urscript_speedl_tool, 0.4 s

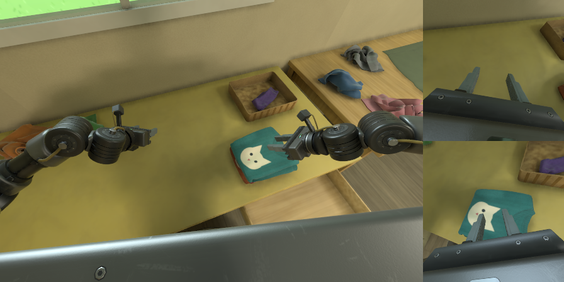R 221 533 333, -49 74 45, 67 0 74, 38. L -242 536 392, 12 67 73, 99 0 -17, 59. Base. Head -6 57. Camera 1484, 0 84 54, 100 0 0

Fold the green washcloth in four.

speedl(in_tool([-0.002, 0.000, -0.001, 0.00, 0.00, 0.00]), a=5) # right
rq_move(167) # right
speedl(in_tool([0.000, 0.000, 0.000, 0.00, 0.00, 0.00]), a=5) # left
rq_move(119) # left
set_base([0.000, 0.000, 0.497])
set_head([0.00, 0.00])
